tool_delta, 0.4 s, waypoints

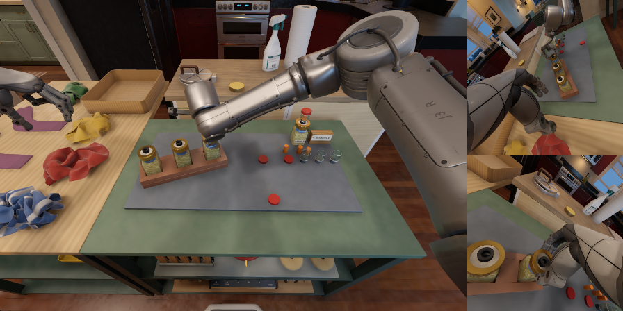R -85 450 536, -1 100 0, 9 0 100, 51, tips 13 17 134, 26 83 135, 7 84 135, -11 46 60. L -477 296 409, 0 100 0, -85 0 -53, 67, tips 12 -9 134, 25 -93 136, 7 -93 135, -11 -43 71. Base. Head 0 46. Camera 600, 0 72 69, 100 0 0

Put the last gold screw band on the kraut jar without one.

R500500500499499590485t501520497i499490499m500490498r500500500 L500499500500500500501t500500500i500499500m499499500r500499500 B500500500
